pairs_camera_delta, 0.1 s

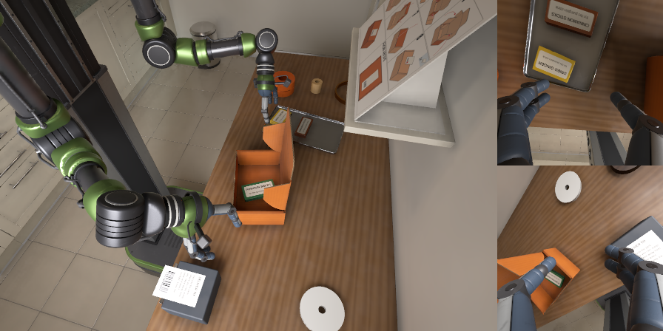R -60 160 625, 46 55 70, -71 70 -9, 73, tips 0 -45 146, 12 44 146, -12 44 146. L 80 -209 1041, 17 62 76, -25 78 -58, 91, tips 0 55 146, 12 -53 147, -12 -53 147. Base. Camera 812, -4 -60 -80

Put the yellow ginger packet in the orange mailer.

R: position x=+0 y=+0 z=+0 grip=-1 thumb thumb_x=+0 thumb_y=+0 thumb_z=+0 index index_x=+0 index_y=-1 index_z=+0 middle middle_x=+0 middle_y=+0 middle_z=+0 | L: position x=+48 y=-28 z=+41 rotation rx=+0.7 ry=+5.0 rz=+6.2 grip=+4 thumb thumb_x=+0 thumb_y=+2 thumb_z=+0 index index_x=+0 index_y=-2 index_z=+0 middle middle_x=+0 middle_y=-2 middle_z=+0 | base forward=+0 left=+0 turn_left=+0.0
